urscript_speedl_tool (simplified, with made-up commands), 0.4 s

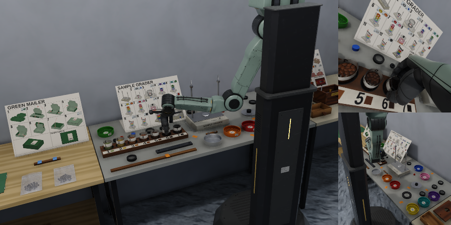R -77 902 1689, 0 100 0, -8 0 100, 40, tips 19 24 149, 31 83 150, 8 84 150, -13 52 68. Base. Camera 957, -3 42 91, 100 6 0

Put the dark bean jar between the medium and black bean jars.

speedl(in_tool([0.000, 0.000, 0.005, 0.00, 0.00, 0.00]), a=5)
rq_move(164)
set_thumb([-0.003, -0.041, 0.007])
set_index([0.003, 0.022, 0.005])
set_middle([0.000, 0.025, 0.008])
set_ring([0.000, 0.000, 0.000])
set_base([0.000, 0.000, 0.000])
